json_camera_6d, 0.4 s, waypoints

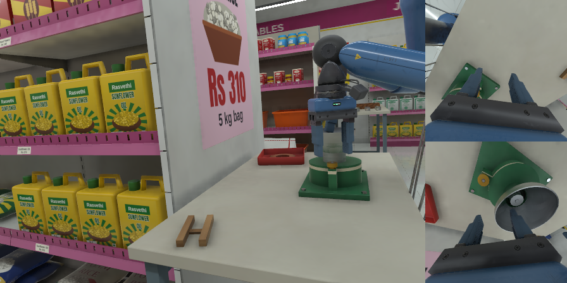R 351 -45 950, -19 98 9, 21 13 -97, 60. L 283 19 703, 9 99 15, -99 10 -6, 60. Base. Camera 1140, -9 -99 -14
{"right": {"position": [0.351, -0.045, 0.950], "rotation": [0.959, 0.162, 0.231, 0.212, 0.126, -0.969], "gripper": 0.060}, "left": {"position": [0.283, 0.019, 0.703], "rotation": [0.074, 0.139, -0.988, -0.993, 0.098, -0.061], "gripper": 0.060}, "base": [0.000, 0.000, 0.000]}

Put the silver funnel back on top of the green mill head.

{"right": {"position": [0.360, -0.081, 0.960], "rotation": [0.967, 0.160, 0.197, 0.178, 0.126, -0.976], "gripper": 0.060}, "left": {"position": [0.283, 0.019, 0.703], "rotation": [0.074, 0.139, -0.988, -0.993, 0.098, -0.061], "gripper": 0.060}, "base": [0.000, 0.000, 0.000]}
